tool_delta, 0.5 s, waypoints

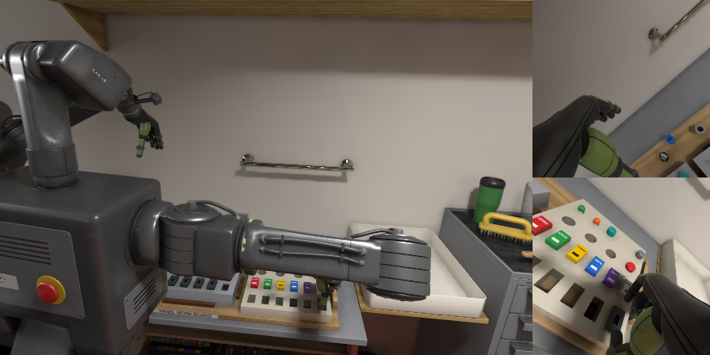R 174 616 782, 0 100 0, 11 0 99, 28, tips 16 17 107, 16 77 107, 6 44 74, -10 40 66, -21 39 60. L -364 254 1026, 0 100 0, -22 0 -98, 96, tips 15 12 123, 21 -106 124, 4 -106 125, -13 -107 122, -28 -104 102. Base. Camera 681, 1 31 95, 100 -3 0

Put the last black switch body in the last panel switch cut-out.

R494499508500500500501t500499500i500499500m500500499r500500500l500500500 L499500500500500500500 B500500500
